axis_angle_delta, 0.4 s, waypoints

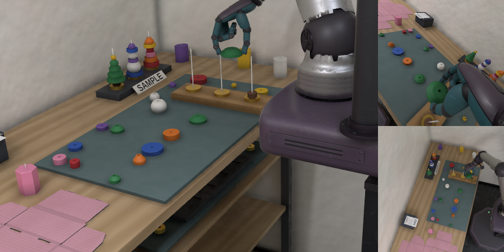R 428 -251 1023, -11 25 -96, 91 42 0, 34, tips 15 12 124, 15 78 125, 6 44 66, -10 42 59, -22 41 54. Base. Camera -330 1080 1504, 51 -75 -41, -84 -54 -7

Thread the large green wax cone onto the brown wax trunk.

position: -3.5 -4.6 -0.5; rotation: -0.01 0.95 0.30 0.2; gripper: 1.9; thumb: 0.0 0.7 0.0; index: 0.0 -0.5 0.0; middle: 0.0 0.0 0.1; ring: 0.0 0.0 0.0; little: 0.0 0.0 0.0
base: 0.0 0.0 0.0
